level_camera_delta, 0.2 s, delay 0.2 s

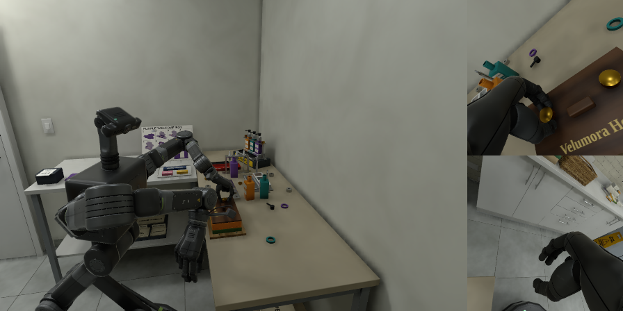R -116 582 621, 0 100 0, -30 0 -95, 32, tips 15 24 124, 24 70 126, 7 70 125, -10 40 66, -21 39 59. L -47 630 1166, -1 100 0, -98 -1 -21, 20, tips 17 -29 124, 24 -63 125, 6 -64 125, -10 -40 60, -21 -40 55. Base. Camera 719, 0 32 95, 100 0 0

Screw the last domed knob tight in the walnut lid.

R500500500500500500501t500499501i500500500m500500499r500500500l501500499 L499500501499586500485t499490498i499505499m500506498r500499497l500500498 B500500500
